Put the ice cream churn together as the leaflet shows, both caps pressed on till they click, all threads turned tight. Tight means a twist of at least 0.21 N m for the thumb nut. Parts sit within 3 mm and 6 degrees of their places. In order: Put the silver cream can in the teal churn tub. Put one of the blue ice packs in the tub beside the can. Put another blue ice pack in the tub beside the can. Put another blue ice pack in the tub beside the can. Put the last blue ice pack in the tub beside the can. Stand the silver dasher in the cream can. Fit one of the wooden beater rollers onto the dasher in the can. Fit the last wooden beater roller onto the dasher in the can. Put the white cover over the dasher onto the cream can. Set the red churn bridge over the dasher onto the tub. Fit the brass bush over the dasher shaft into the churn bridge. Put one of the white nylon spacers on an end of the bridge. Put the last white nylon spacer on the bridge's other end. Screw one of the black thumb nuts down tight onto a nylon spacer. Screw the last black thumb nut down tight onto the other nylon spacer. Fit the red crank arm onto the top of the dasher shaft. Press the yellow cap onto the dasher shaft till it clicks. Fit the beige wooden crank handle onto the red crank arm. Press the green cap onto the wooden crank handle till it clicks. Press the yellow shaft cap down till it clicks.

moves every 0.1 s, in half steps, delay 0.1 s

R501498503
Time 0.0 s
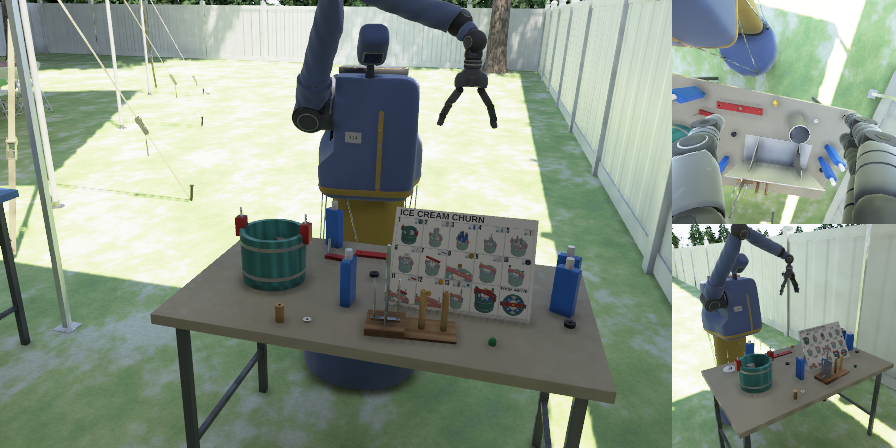C521 R617582741500600500599500487152t500408677i515590678m485590678e504470753

R501500503
Re501496492
Re504488486
Re505482483
Re507480479
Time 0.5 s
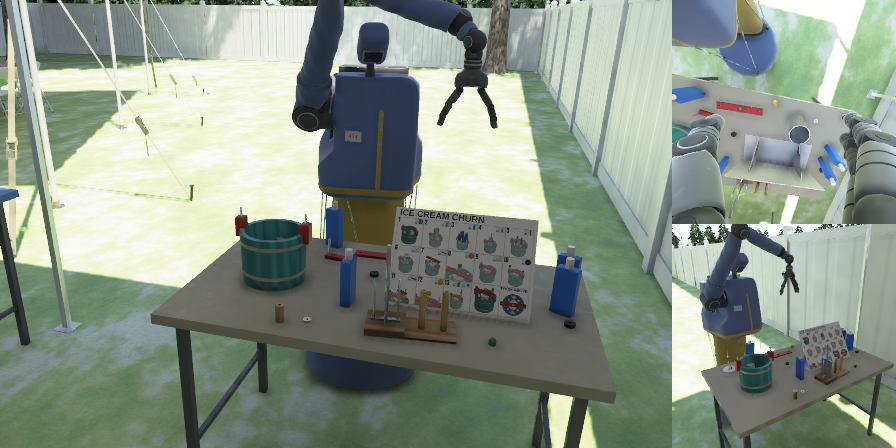C521 R617582741500600501599500487152t500408677i515590678m485590678e504468752

Re507478479
Re507476479
Re506480481
Re505484485
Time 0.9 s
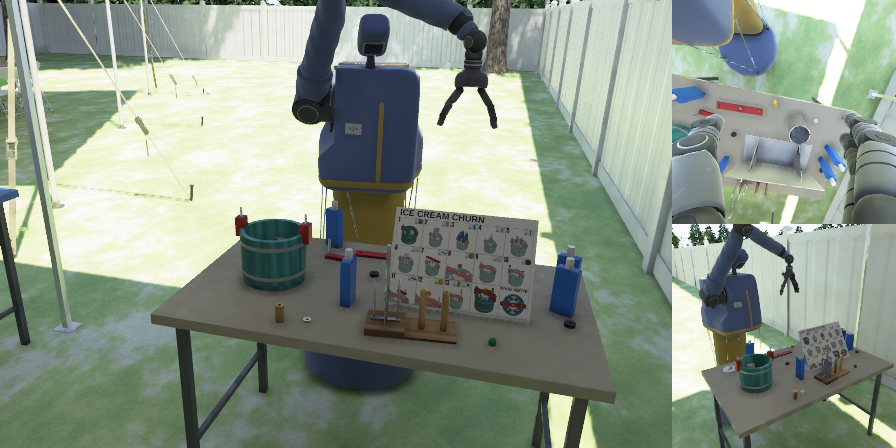C521 R617582741500600501599500487152t500408677i515590678m485590678e506464748

R499498502e505488489
R501496503e502492495
Re500498496
hold
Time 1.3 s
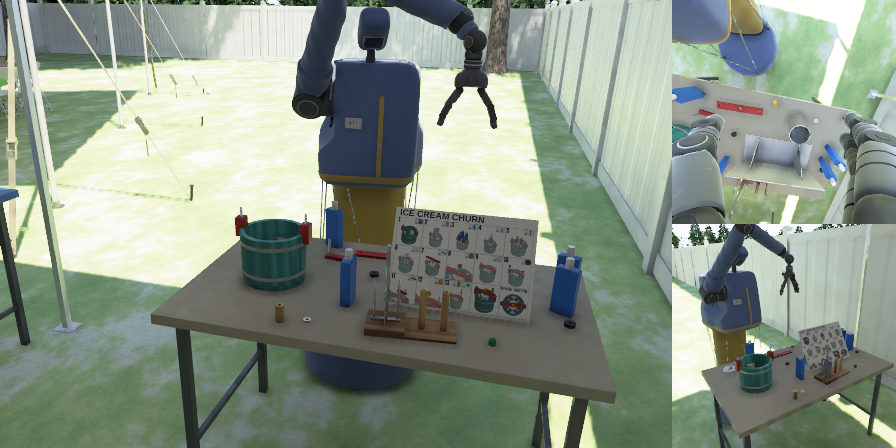C521 R617582741500600501599500487152t500408677i515590678m485590678e507461746

hold
hold
Re498518475
Re498532455
Re499540447
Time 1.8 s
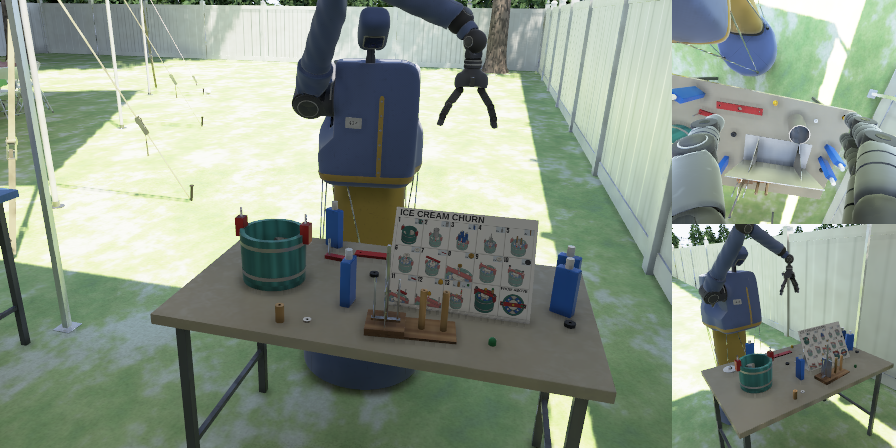C521 R617582742500600501599500487152t500408677i515590678m485590678e507462744

Re501540448
Re504542447
Re507544450
Re508546453
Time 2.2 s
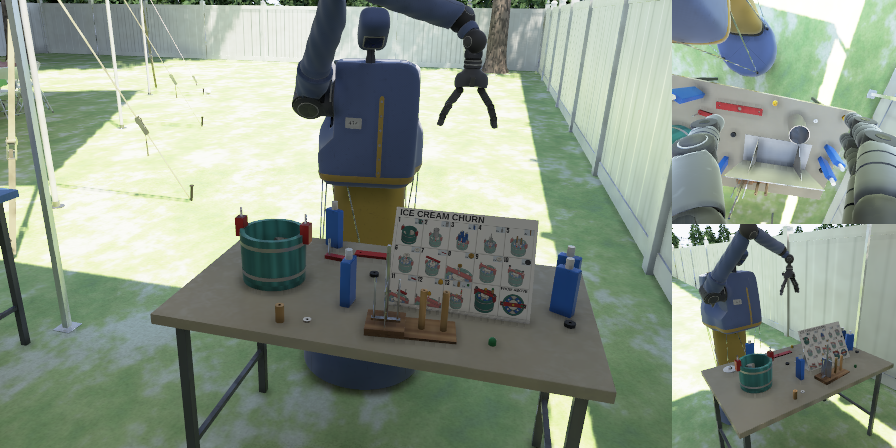C521 R617582741501600501599499487152t500408677i515590678m485590678e507470733

Re508548453
Re509550454
Re513552455
Re515552456
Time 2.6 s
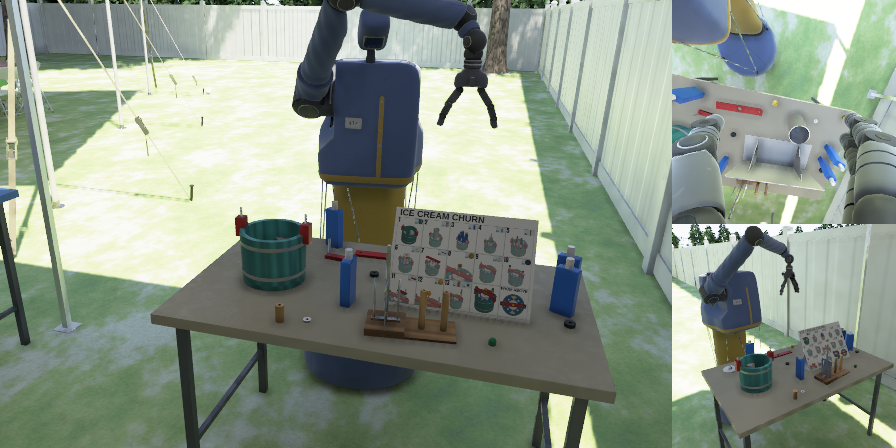C521 R617582741501600501599499487152t500408677i515590678m485590678e508480723

Re513544464
hold
hold
R498498504
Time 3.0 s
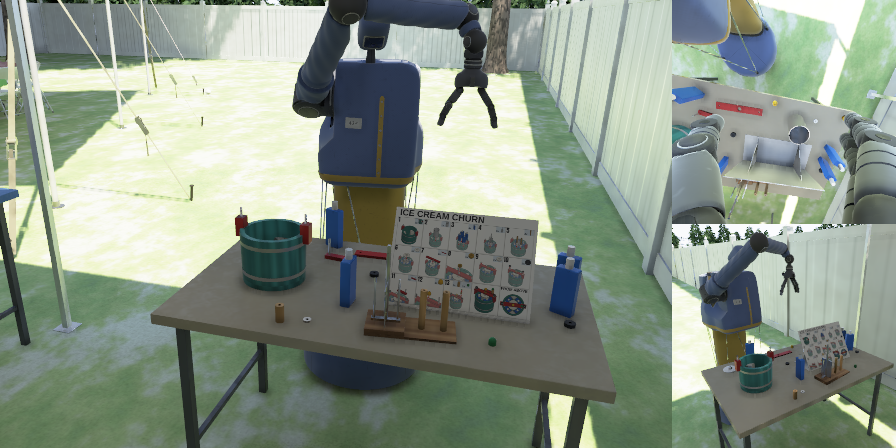C521 R617582741501600501599500486152t500408677i515590678m485590678e510489716

hold
hold
hold
B500504499
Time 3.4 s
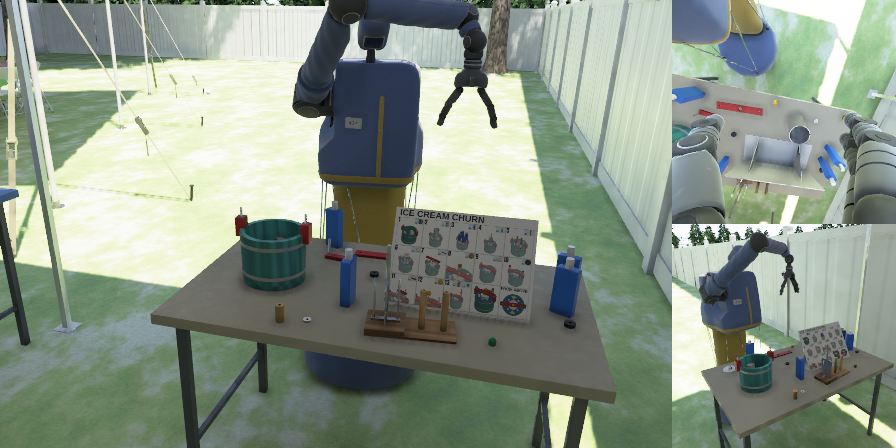C521 R617582741500600501599500487152t500408677i515590678m485590678e510489716

B499510497
B497519495
B496527493
B495535491
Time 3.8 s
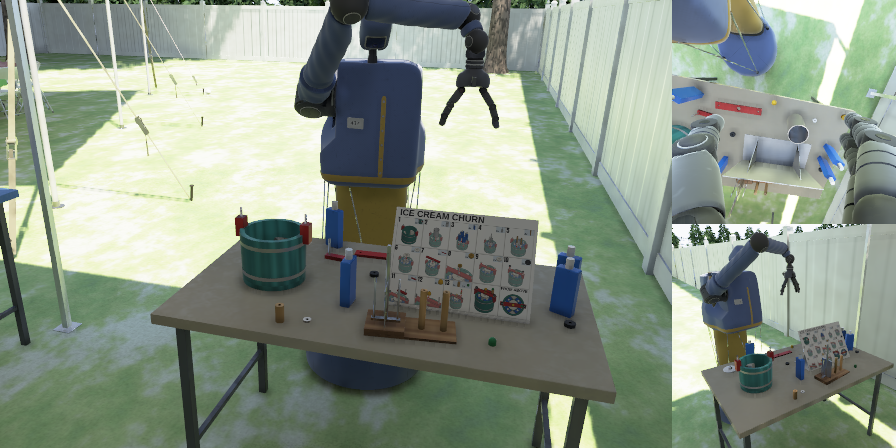C521 R619582741501600501599499486152t500408677i515590678m485590678e513489716

B494542490
B493549488
B493555486
B493560485
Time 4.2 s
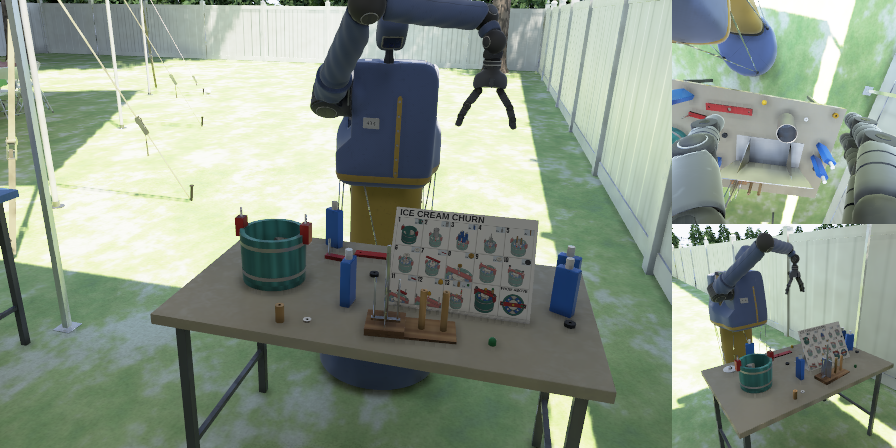C521 R635582738501600501599500483152t500408677i515590678m485590678e527489717

B492564484
B491567483
B491569482
B491571482
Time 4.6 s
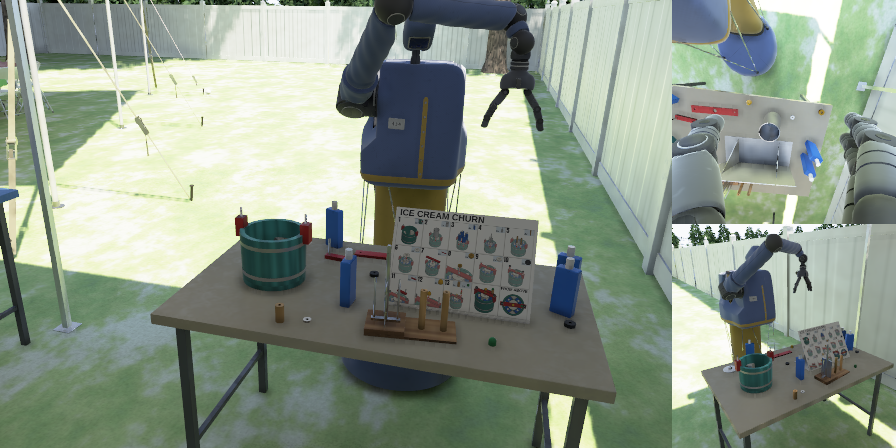C521 R657582733501600501598500478152t500408677i515590678m485590678e548489717

B491570483
B491570483
B492567483
B492564484
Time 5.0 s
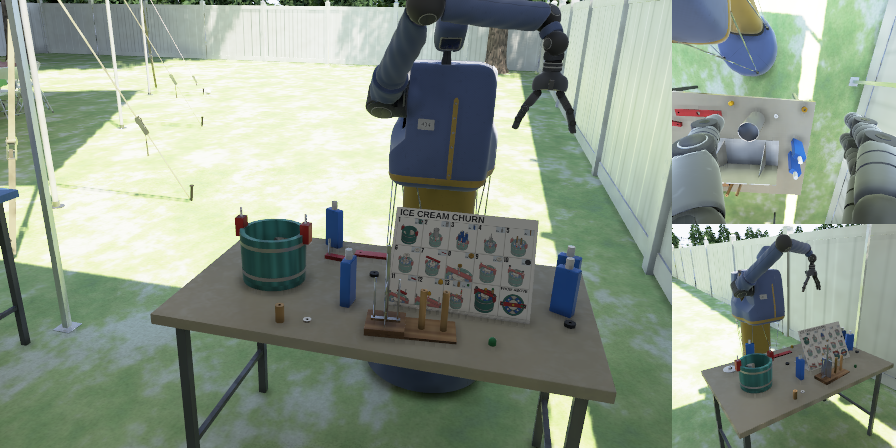C521 R682582726500600501596500473152t500408677i515590678m485590678e572489716

B492560485
B493555486
B494550487
B494544489
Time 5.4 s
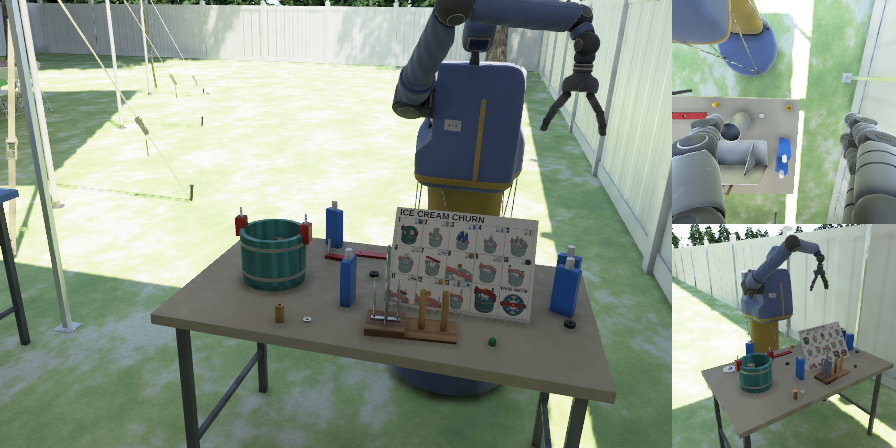C521 R703582719500600501595500469152t500408677i515590678m485590678e593489714

B495536491
B496528493
B497520495
B498512497
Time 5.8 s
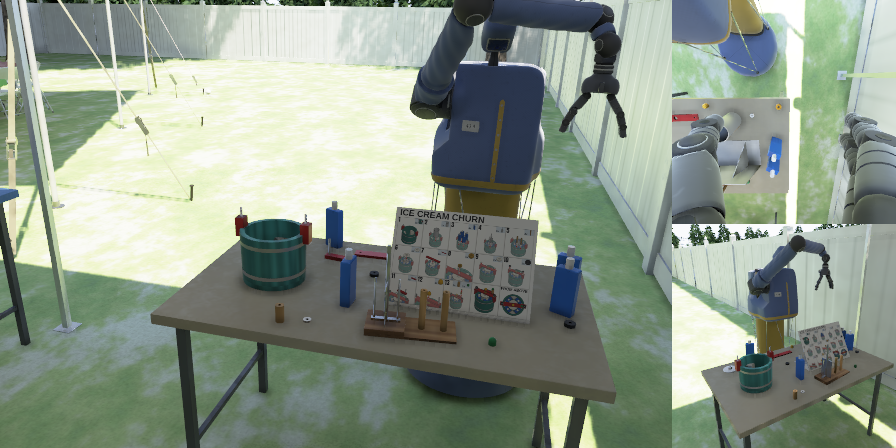C521 R716582714500600501594500466152t500408677i515590678m485590678e605489712

hold
hold
hold
hold
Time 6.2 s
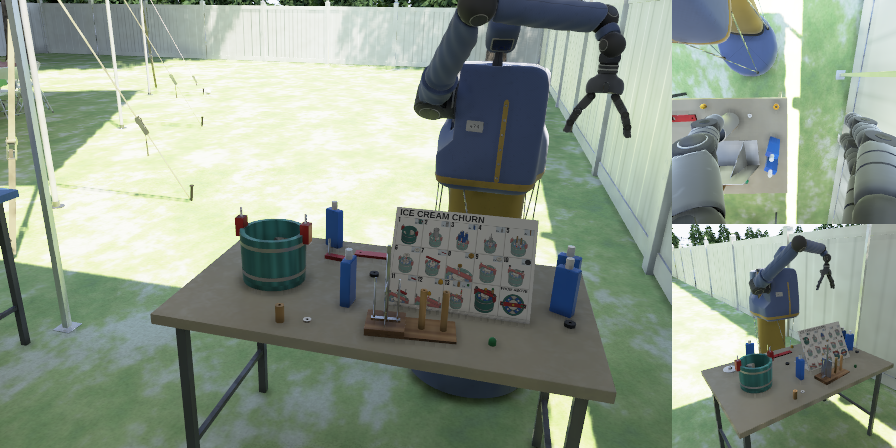C521 R718582714500600501594500466152t500408677i515590678m485590678e608489712

hold
R481514498500498500500t500506500i500494500m500494500e475482513
R456530491500494500500t500512500i500488500m500488500e453462527
R429544486500492500500t500511500i500489500m500489500e434450541
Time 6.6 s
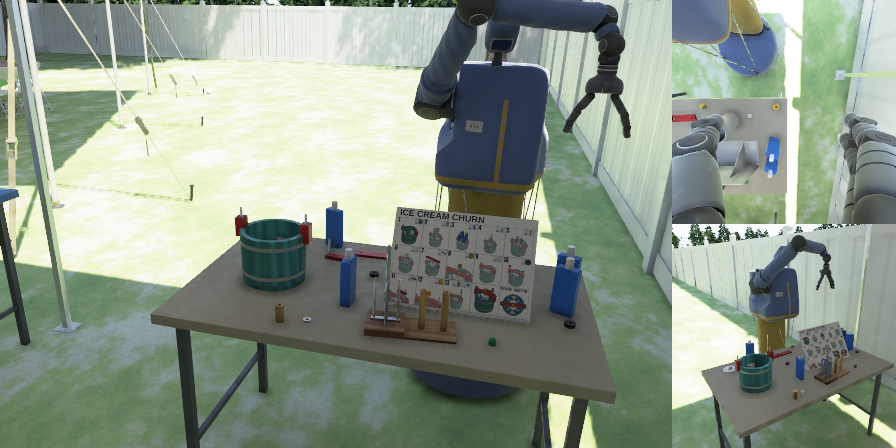C521 R717583713500600501594500466152t500410677i515589678m485589678e607487713

R418552483500492500500t500509499i500490499m500490499e425464531
R411558483501490498500t500507499i500489499m500489499e419496506
R412558481501490498500t500506500i500489500m500489500
R413562479500490500500t500506500i500495500m500495500
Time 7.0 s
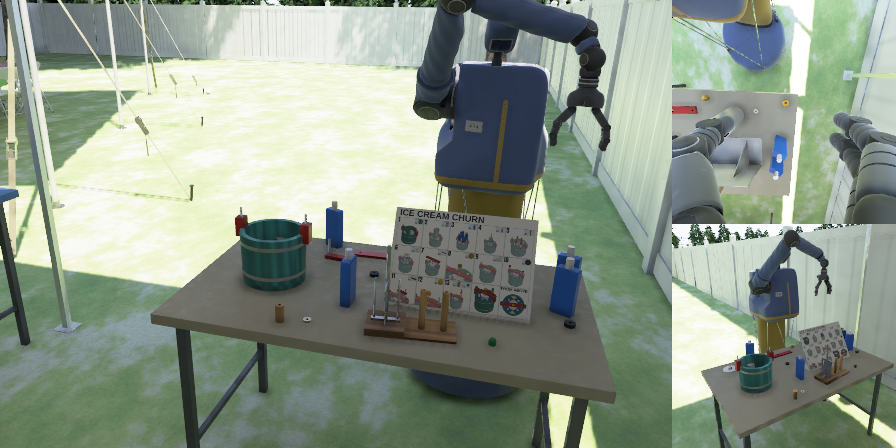C521 R700594710500600501596500472126t500424677i515573678m485573678e593481718

R413560479500490500500t500507500i500495500m500495500
R414560482500490500500t500503500i500499500m500499500e425530487
R414558482497490501500t500506502i500491501m500491501
R416560483497490501500t500500499i500498500m500498500
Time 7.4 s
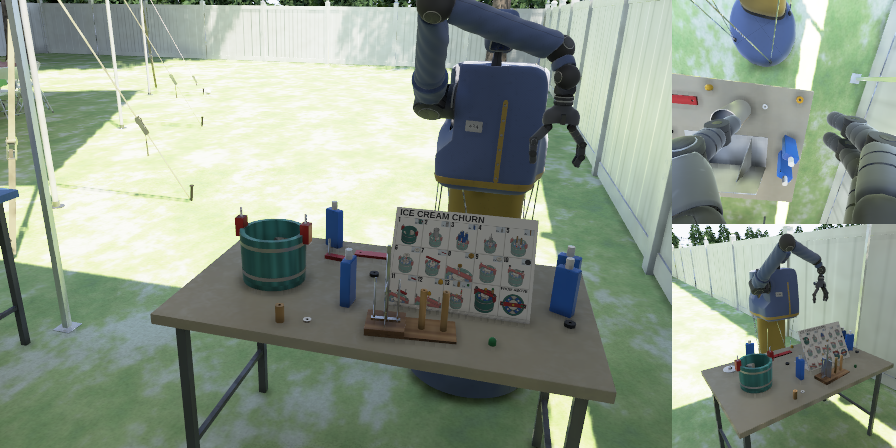C521 R681608705501600501598499480112t500431677i515566678m485566678e576488714

R414562482499490502500t500503500i500497500m500497500
R413562479499490502500t500516500i500489500m500489500e427536496
R417560481500490500500t500501500i500502500m500502500e429534502
R418562482500490500500
